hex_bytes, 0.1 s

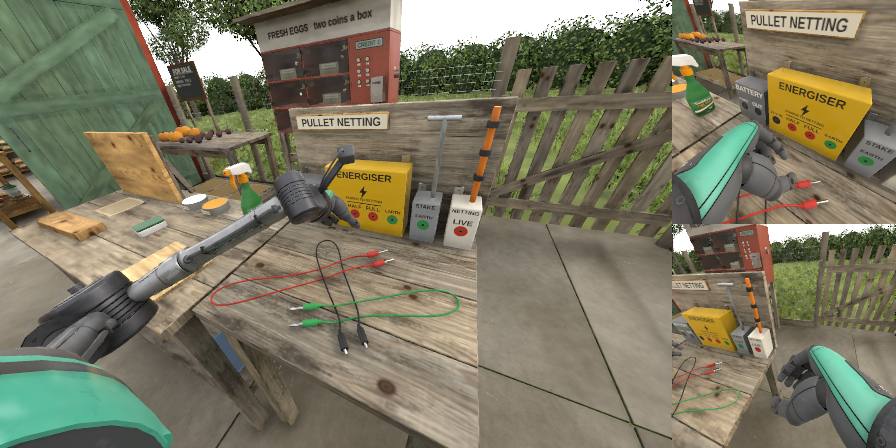R 393 190 188, -59 76 27, 41 0 91, 23, tips 15 28 124, 21 66 126, 4 66 125, -12 66 122, -28 68 109. L 11 291 453, 58 78 24, 37 1 -93, 11, tips 15 -28 124, 15 -65 125, 6 -44 75, -10 -40 66, -21 -39 60. Base. Head 27 23. Camera 436, -5 55 83, 100 10 0

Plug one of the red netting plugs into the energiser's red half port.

800800800800800800C538008008008008008008008008008008008008008008007C97E88F67D07C485CE04800800800800800800800800800800800800800800800800800800800800
